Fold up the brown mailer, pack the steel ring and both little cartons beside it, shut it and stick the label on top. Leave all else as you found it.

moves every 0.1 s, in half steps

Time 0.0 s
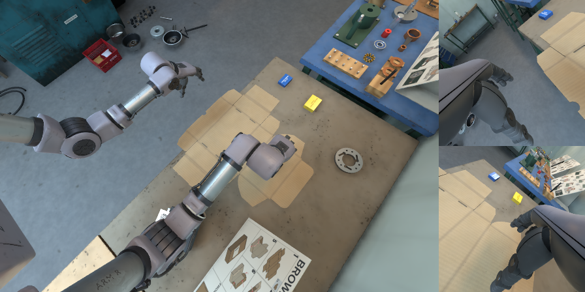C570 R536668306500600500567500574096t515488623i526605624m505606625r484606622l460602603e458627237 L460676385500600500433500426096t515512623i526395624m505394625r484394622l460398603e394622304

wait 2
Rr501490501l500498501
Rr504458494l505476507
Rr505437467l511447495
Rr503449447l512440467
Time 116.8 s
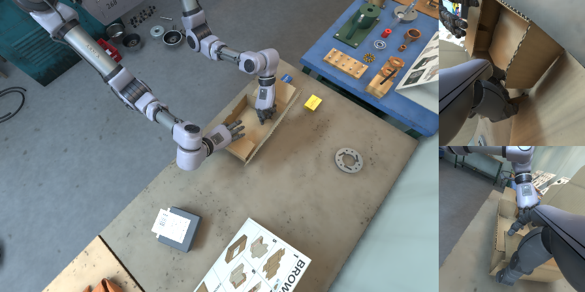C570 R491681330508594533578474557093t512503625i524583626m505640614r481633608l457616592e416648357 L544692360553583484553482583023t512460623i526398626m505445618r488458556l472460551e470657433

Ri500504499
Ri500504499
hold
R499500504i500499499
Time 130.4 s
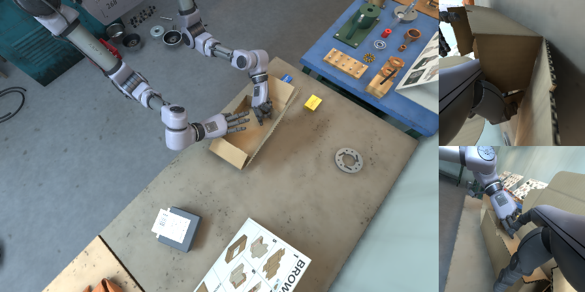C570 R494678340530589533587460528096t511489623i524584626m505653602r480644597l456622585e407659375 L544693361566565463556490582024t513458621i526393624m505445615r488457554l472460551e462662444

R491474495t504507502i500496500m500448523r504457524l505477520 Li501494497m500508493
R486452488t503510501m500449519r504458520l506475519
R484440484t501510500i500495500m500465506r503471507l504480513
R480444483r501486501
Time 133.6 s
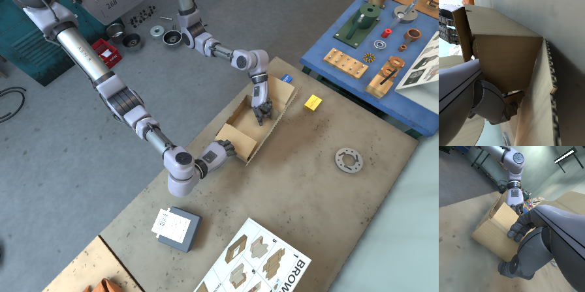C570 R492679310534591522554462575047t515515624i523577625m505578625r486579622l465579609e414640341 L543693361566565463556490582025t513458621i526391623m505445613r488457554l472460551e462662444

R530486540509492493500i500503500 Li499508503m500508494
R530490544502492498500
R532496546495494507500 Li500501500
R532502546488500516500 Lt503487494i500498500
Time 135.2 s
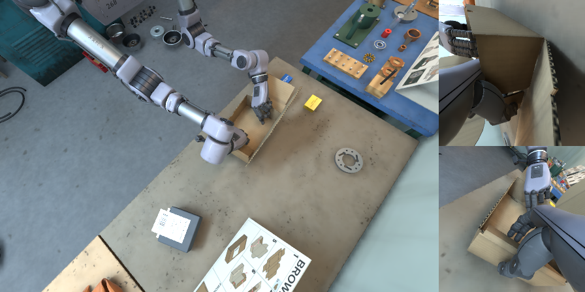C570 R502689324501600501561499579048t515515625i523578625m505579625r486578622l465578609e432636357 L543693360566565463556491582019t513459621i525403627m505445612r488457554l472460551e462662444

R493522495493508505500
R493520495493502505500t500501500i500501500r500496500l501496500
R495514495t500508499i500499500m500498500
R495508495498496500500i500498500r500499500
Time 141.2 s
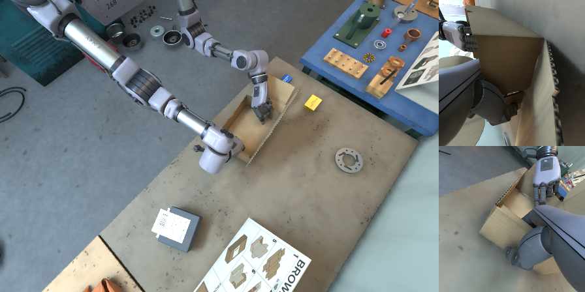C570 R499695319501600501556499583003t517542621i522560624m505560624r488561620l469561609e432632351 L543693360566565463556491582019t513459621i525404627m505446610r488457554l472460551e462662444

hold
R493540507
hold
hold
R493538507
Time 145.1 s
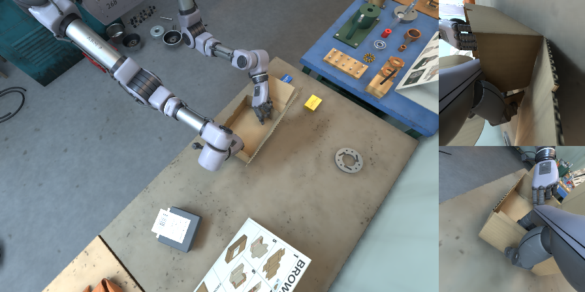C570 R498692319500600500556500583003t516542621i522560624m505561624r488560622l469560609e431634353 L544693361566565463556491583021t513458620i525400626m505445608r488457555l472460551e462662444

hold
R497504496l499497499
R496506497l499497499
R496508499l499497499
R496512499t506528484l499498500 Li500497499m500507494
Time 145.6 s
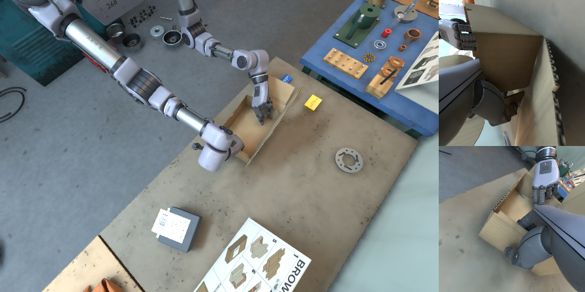C570 R498692319500600500556500583003t516542621i522560624m505561624r488560622l469560609e431634353 L544693360567565463556490583022t513459620i526397625m505445608r488457555l472460551e462662444

R496514499l499499500 Li500497499
R496516499l499499500 Li501495498
R496520499l499498499 Li501493497
R496524499t503528484 Li501493497m500506494
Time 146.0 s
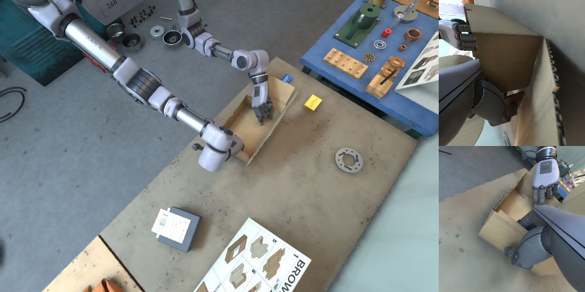C570 R498693319501600500556500583003t517542621i522560624m505560624r488560621l469560609e431633352 L544693360567565463556490583023t513459620i526395624m505445607r488457554l472460551e462662444

hold
R494522501500504502500l500499500
hold
hold
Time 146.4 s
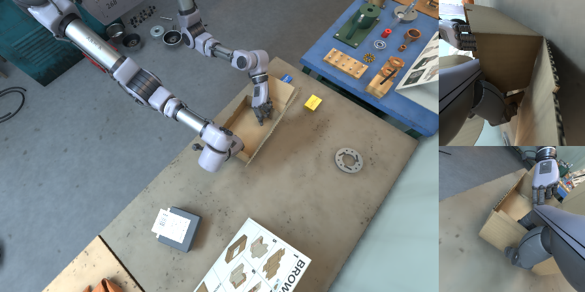C570 R498693319501600500556499583003t516542621i522560624m505560624r488560621l469560609e431633352 L544693360567565463556490583024t513459620i526393624m505445606r488457554l472460551e462662444

hold
R496524501
R496526501
R496528501
R496530501
R494532501
R494532501
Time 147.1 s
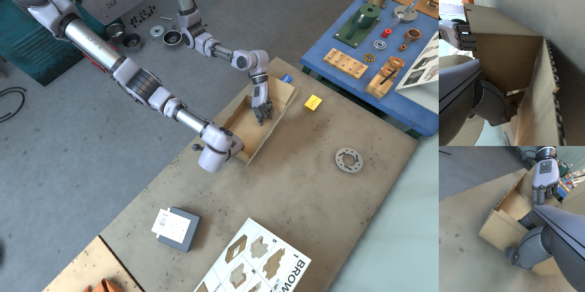C570 R498693319501600500556499583003t517543621i522560624m505560624r488560621l469560609e431633352 L544693360567565463556490583024t513459620i526393624m505445606r488457554l472460551e462662444

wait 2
R494534501
hold
R494536501
R494538501
R494538501
R494538503
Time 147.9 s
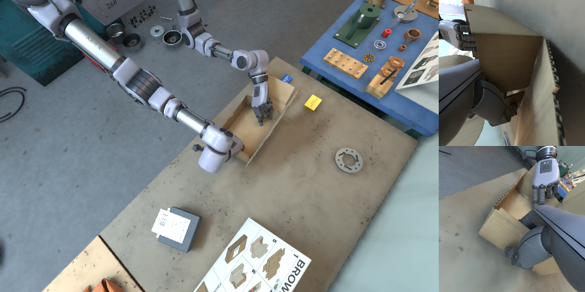C570 R498694319501600501556499583003t517543621i522561624m505561624r488560621l469560609e431633352 L544693360567565463556490583024t513459620i526393624m505445606r488457554l472460551e462662444

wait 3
R492538503
hold
R492538503
R492538503
R492540503
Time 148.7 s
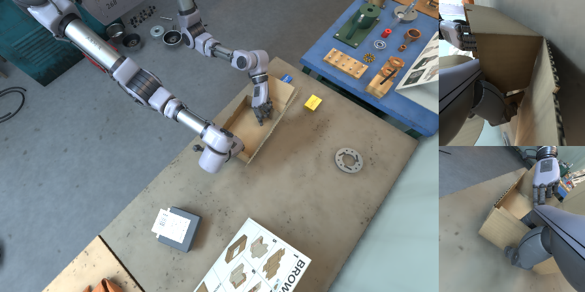C570 R499694319501600500556499583003t517543621i522560624m505561624r488560621l469560609e432633352 L544693360567565463556490583024t513459620i526393624m505445606r488457554l472460551e462662444

hold
hold
hold
hold
R492538503
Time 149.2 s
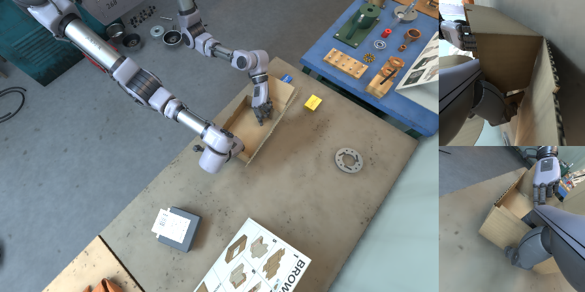C570 R499695319501600500556499583003t517543621i522560624m505561624r488560621l469560609e432632351 L544693360567565463556490583025t513459620i526392624m505445606r488457554l472460551e462662444

hold
R490540503
hold
R490540503
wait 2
R492530503
R494520501500502502500
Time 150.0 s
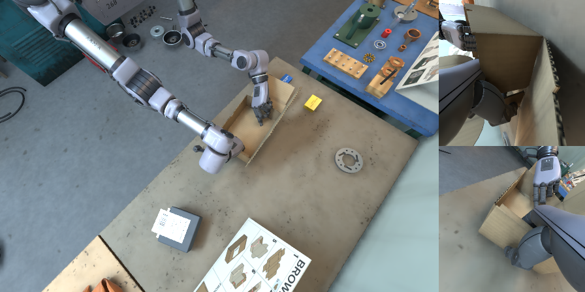C570 R499695318501600500556499583003t517543621i522561624m505561624r488560621l469560609e432632351 L544693360567565463556490583025t513459620i526392623m505445606r488457554l472460551e462662444

R494510499 L496510503
R496504497500502500500
R497502496
hold
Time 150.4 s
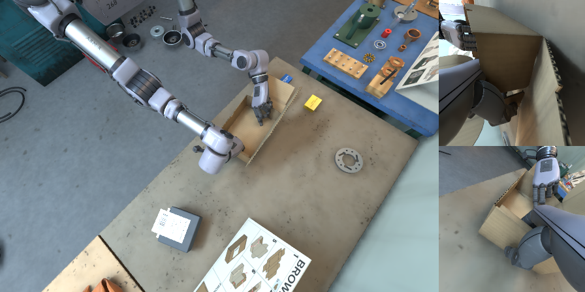C570 R499695318502600501555498583003t517543621i522561624m505561624r488561622l469560609e432632351 L544693361567565463555490583025t513459620i526391623m505445606r488457554l472460551e462662443

hold
hold
R498500500500500500500
hold
Li499507502
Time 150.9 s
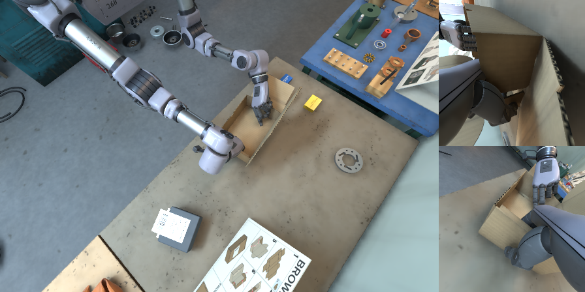C570 R499694318502600501555498583003t517543621i522561624m505561624r488561622l469560609e432632351 L544693361566565463555490583025t513459620i526391623m505445606r488457555l472460551e462662444

Li499510503m500506494
R498500500500500500500 Li499510503
Li500501500
Li501493498
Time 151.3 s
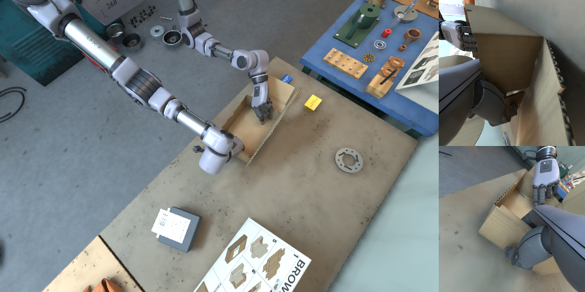C570 R499694318502600501555498584003t517543621i522561624m505561624r488561622l469560609e432632351 L544693360566565463556491582020t513459620i525401626m505446605r488457555l472460551e462662444

Lm500506495
hold
Rt502515493i499491497m500495498r500497499l500499500 Li500497499
Rt500501500i500500501m500499500r500501500l500501500 Li500496498m500506494
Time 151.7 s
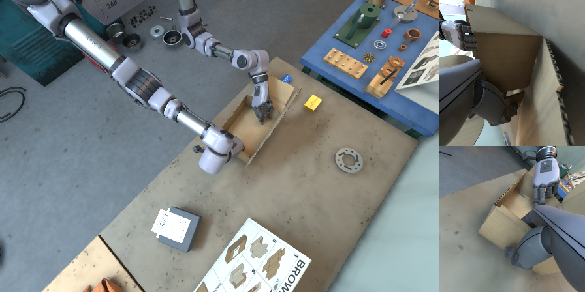C570 R499694319502600501555498584003t517542621i522561624m505561624r488560622l469560609e432632351 L544693361566565463556491583022t513459620i526398626m505445604r488457555l472460551e462662444

Rt500499500i500501500m500501500 Li501495498
Rr500501500l500501500 Li501493498
R498502500495502493500
R498500498489504481500 Li500497500
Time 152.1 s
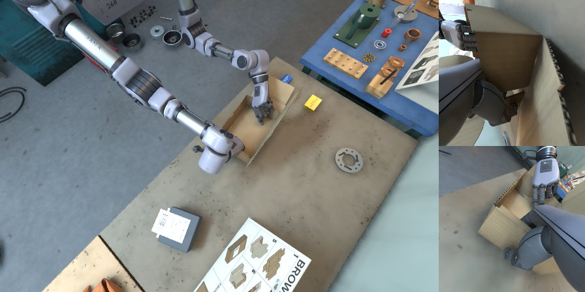C570 R499694318504600500555498583007t517540622i522563625m505562625r488562622l469561609e431634352 L544693360566565463556490583023t513459620i526396625m505446602r488457555l472460551e462662444

R496496499488504473500
R498492498488502469500
R500492498488502467500t500502499
R498492500488502467500
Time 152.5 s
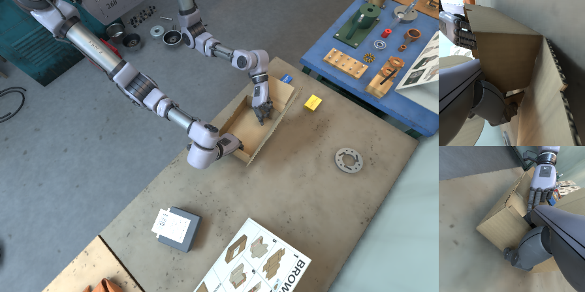C570 R500692318526596491556493582008t517540622i522562625m505563625r488563622l469563609e422645358 L544693360566565463555491583023t513459620i526396625m505446602r488457555l472460551e462662444

R498492500488502469500
R500492500488502469500t498492503i500500501
R500494498489502475500t498496502i500501500r500498499
R498498498494500487500t499502500i500498500
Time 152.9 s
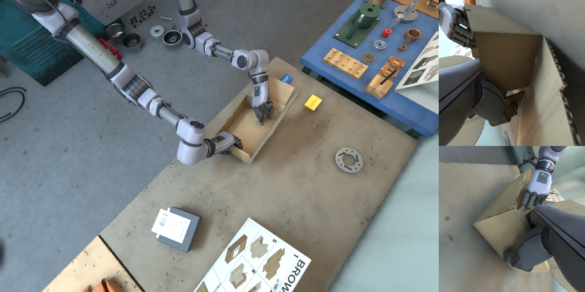C570 R501691318544588483555489583012t516536623i522563625m505563625r488563622l469563610e415652364 L544693360566565462555491583023t513459620i526396625m505446602r488457555l472460551e462662444

Rt499496501i500499500m500500501r500500499l500501500
hold
hold
R496500501t500502500i500501500l500499500
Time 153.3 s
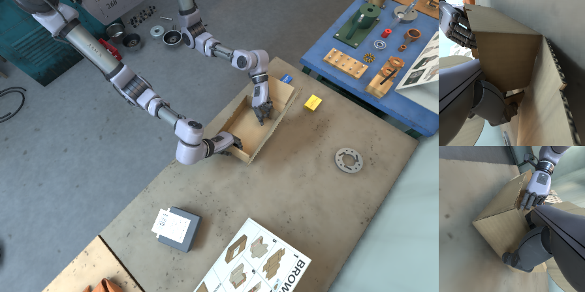C570 R501690317547586482555488583016t515532624i522563625m505563626r488563621l468564610e414652364 L544693360566565463555491583023t513459620i526395625m505446602r488457555l472460551e462662444

Rt500505500m500499499r500501500
hold
R496502503t500504500i500499500
Rt500504500
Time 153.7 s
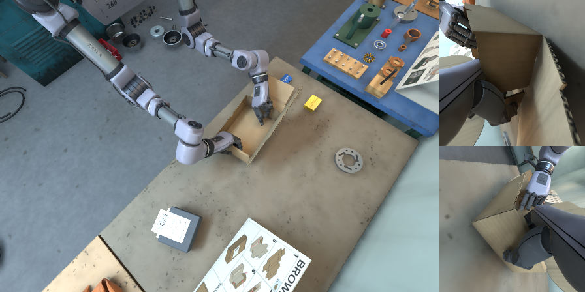C570 R501690317547587482555488583013t515536624i522564626m505564626r488564621l468564610e414652364 L544693360566565463555491583023t513459620i526395625m505446602r488457555l472460551e462662444

Rt500504500
R498504500t501502499i500497499l500498500
R498508502t501506498i500495499m500497499
R498508502t501509496i499494498m500496498r500499500 Li500501500m500506495
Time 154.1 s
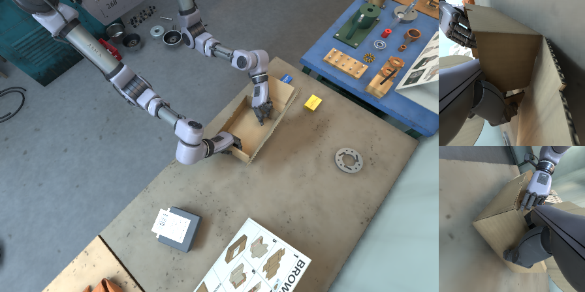C570 R501691317547587482555488583011t515538624i522563625m505563625r488564621l469563610e414652364 L544693360566565463555490583023t513459620i526396625m505446602r488457555l472460551e462662444

R496508503m500497499l500498499 Li500499500
R496510503m500498499l500497499 Li500497499m500505494
R499510504r500499500 Li501493497
Rt502507498l500499500 Li501493497
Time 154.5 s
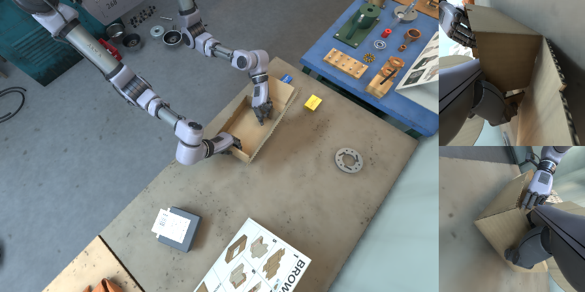C570 R501692317547586481555488583006t514540623i522560624m505561624r488563621l469562609e414652364 L544693360566565463556490583023t513459620i526396625m505446601r488457555l472460551e462662444

R499508504502500502500m500499500 Lt503488494i501493497m500505495
Rr500499500
Ri500499500l500498500
Rl500498500
R499510504t503507498r500499500l500498500
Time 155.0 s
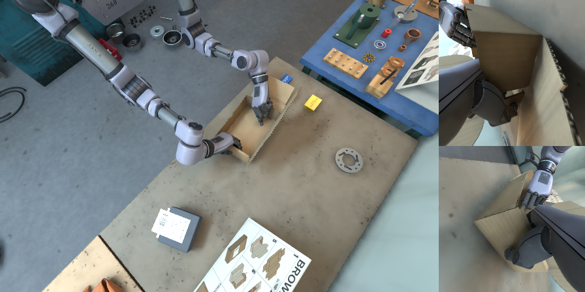C570 R501692317546587482555488583006t514540623i522560625m505561625r488562621l469563610e414652364 L544693360567565463555490583024t513459620i526393624m505446599r488457555l472460551e462662444

R499514504i500498500l500497499
R499514504l500497499
R497514504l499498499
R497516504l499499500
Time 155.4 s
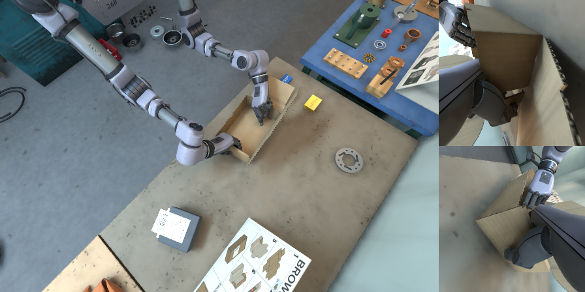C570 R501693317547587482555488583006t514540623i522560625m505561625r488562622l469562609e414652364 L544693360567565463555490583024t513459620i526393624m505447599r488457555l472460551e462662444

R497516504r500499500l499499500
Rl499499500
Rl499499500
Rr500498499l499499500
Rm500499500l499499500
Rl499498500
Rr500499500l499498500
R499508504l499498500
R499512504l499498500
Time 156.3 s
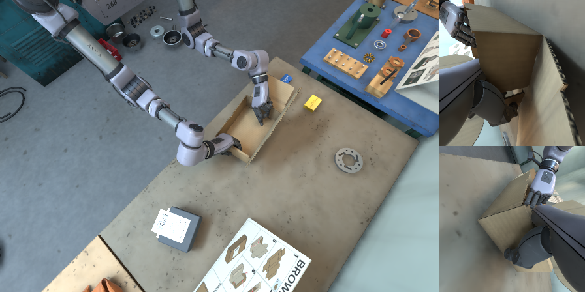C570 R501694317546587482555488583006t514540623i522560625m505561625r488562622l469563609e414652363 L544693360566565463555490583024t513459619i526393624m505447599r488457555l472460551e462662444

R497514504t503506498l499498499
R497516504l499498499
R497518504l499498500
R497520504l499500500
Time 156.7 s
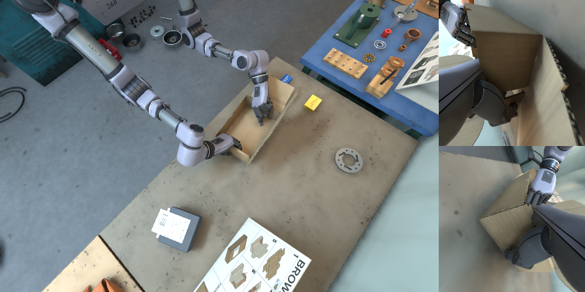C570 R501694317546587482555488583006t515540623i522560625m505561625r488562622l469563609e414652363 L544693360567565463555490583024t513459619i526393624m505447599r488457555l472460551e462662444

R497520504l499499500
R497520504t501507498i500497499
Rl500500501
hold
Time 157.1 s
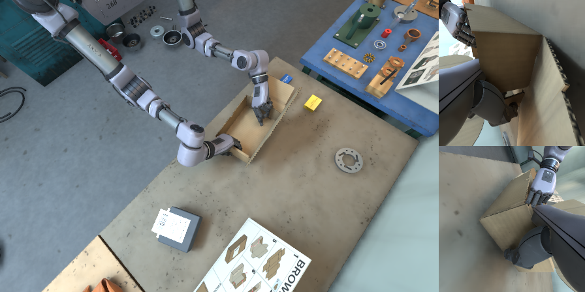C570 R501695317546587482555488583006t514540623i522560625m505561625r488562622l468564610e414652363 L544693360566565463555490583024t513459619i526393624m505447599r488457555l472460551e462662444

Rl500499500
Rl501497499
hold
R497520504l500498500
R497522504l500499500
R497524504
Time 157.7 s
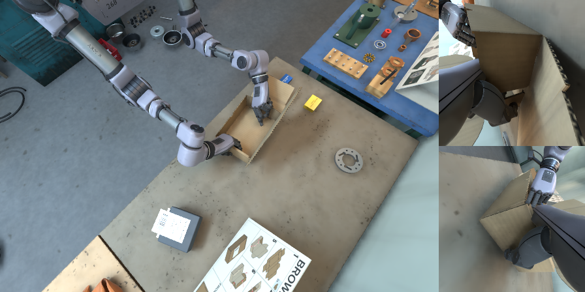C570 R501695317546587482555488583006t514540623i522560625m505561625r488562622l469563610e414652363 L544693360566565463555490583024t513459619i526393624m505447599r488457555l472460551e462662444

R497528504l500498500
R495530505 Li499506502m500505496
R495532505 Lm500505495
R495534505l500497499 Li499506502
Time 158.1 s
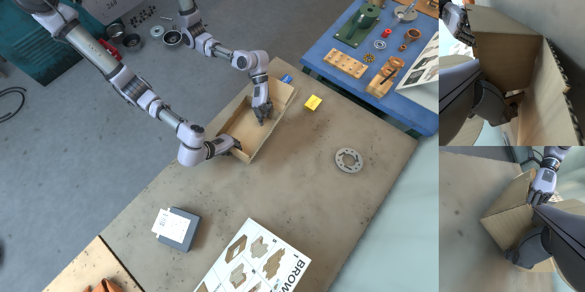C570 R501695317546587482555488583006t514539623i522559625m505561625r488562622l469563610e414652363 L544693360566565463555490583024t513460620i526394624m505447599r488457555l472460551e462662444

Lt503487494i500502501m500504495
R495534505 Li500498500m500504495
Rl500499500 Li500496499m500504495
hold
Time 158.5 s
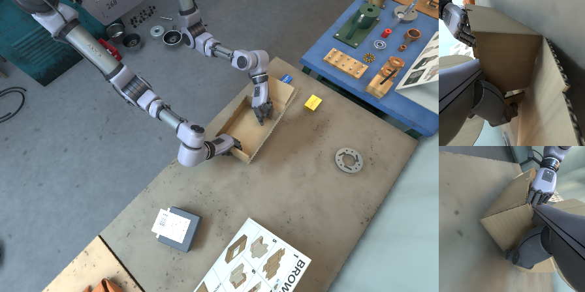C570 R501695317546587483555488583006t514539623i522559624m505561625r488561622l469562609e414652363 L544693360566565463556491583023t513459620i526395625m505447596r488457555l472460551e462662444

hold
hold
hold
R495536505
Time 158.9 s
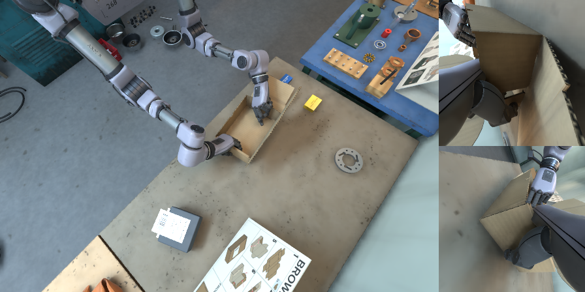C570 R501695317546587483555488583006t514539623i522559624m505561625r488561622l469563610e414652363 L544693360566565463556491583023t513459620i526395624m505447596r488457555l472460551e462662444

hold
R495538505
R495540505
hold
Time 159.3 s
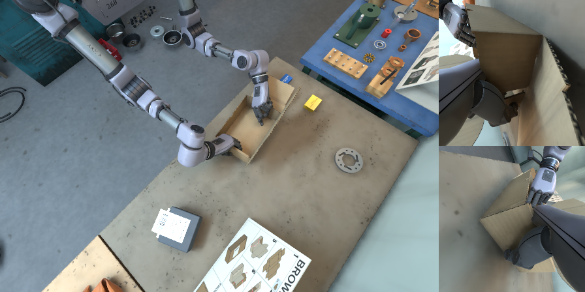C570 R501695317546587483555487583006t514539623i522559624m505561625r488561621l469562610e414652363 L544693360566565463556491583023t513459620i526395624m505447596r488457555l472460551e462662444

R495542505
hold
hold
hold
R493538505t503518494i500494498m500497499r500498499l500498500 L494508503t502515505i499506501m500486525r500503511l501502509
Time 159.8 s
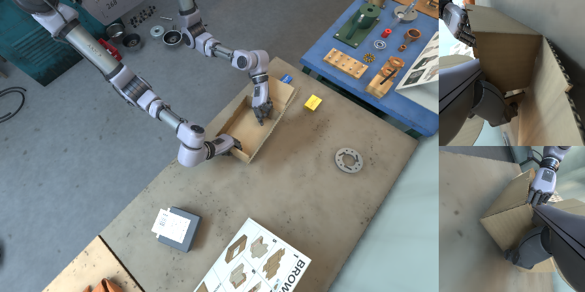C570 R501695317546587483555487583006t514539623i522559624m505561625r488561621l469562610e414652363 L544693360566565463556491583023t513459620i526395624m505447596r488457555l472460551e462662444

R493534505t505530486i499487495m500493497r500496499l500497499 L494504503i499510501m500477530
R495530505t506536480i499483493m500491496l500496499 L497502504t501513504i499513501
R495526505r500495499 L499498504t500506501i499511500l500500502
R495522505l500497499 L501494504t500503500i499511500
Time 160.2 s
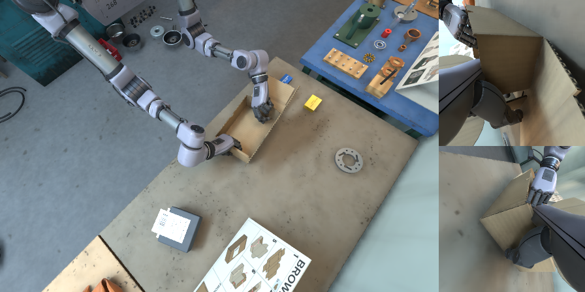C570 R501695317545587483555488583004t513541623i522559624m505560624r488561622l469562609e414652363 L543693360566565463556490582042t515474624i525408625m505425625r489460566l473462560e462662444

R495520505i499483493 L499490504500502502500t500503500i499511500m500499500
Rr500494498 L491468511500504512500i499511500
Rl500498500 L482446517499506522500t500508500i499509500m500499500
L478438519500508528500m500499500
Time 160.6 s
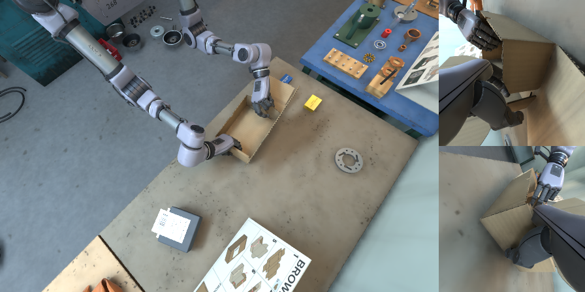C570 R501695317545587483555488583003t513541623i522559624m505560625r488561622l469562609e414652363 L542687361561569461558494581039t515477624i524420625m505424625r489460566l473462560e464662445

L478436519498508529500i500502500
L479432521498508529500
L479440521500508528500
L486462514500506518500
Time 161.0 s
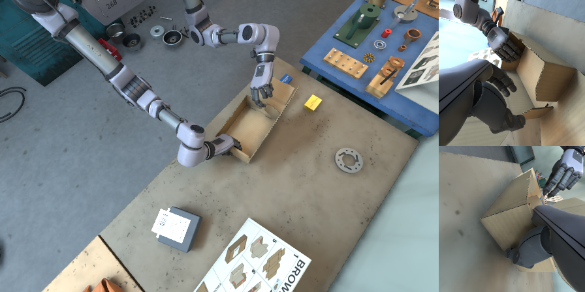C570 R501695317545587483555488583003t513541623i522559624m505560625r488561622l469563609e414652363 L537673365544579457562507578045t515483624i523423625m505423626r489460566l473462560e473661448

L495488505499502508500
hold
hold
hold
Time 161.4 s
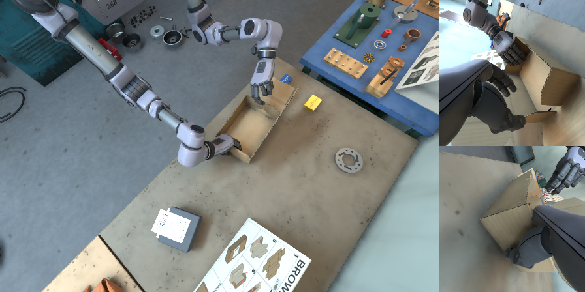C570 R501695317545587483555488583003t513541623i522559624m505560625r488561622l469563609e414652363 L536670366539581456563511577045t515483624i523423625m505423626r489460566l473462560e474661449

hold
L498504502
L496504501
L496504501
hold
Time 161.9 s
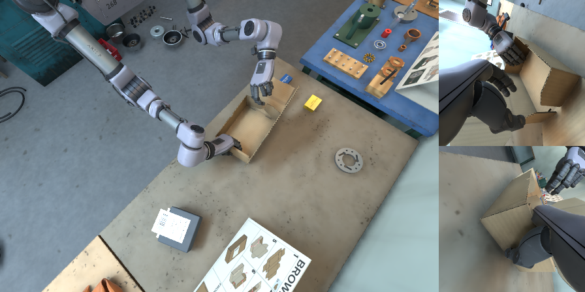C570 R501695317545587483555488583003t513541623i522559624m505560625r488561622l469563609e414652363 L535671365539581456563511577045t515483624i523423625m505423626r489460566l473462560e474661448

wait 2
Li500499500
Lt500506501i501492501m500496500r500501504
Lt500516501i502482501m500486501r500499523l501502512
Lt500524499i502479500m500477500r499475549l499492536
Lt500523498i502483499m500476500r496448550l493461547
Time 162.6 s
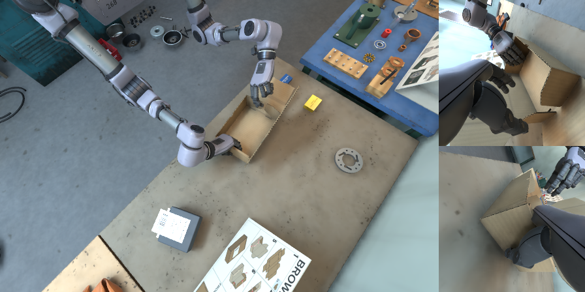C570 R501695317545587483555488583003t513541623i522559624m505560625r488561622l469563609e414652363 L535671365539581456563511577075t515498625i525406627m505410627r489459593l474465575e474661448

Li501490499m500484499r495437530l488442532
Li501494499r497461507l489446507
Lr498483498l495475497
Lr499492498l498490496
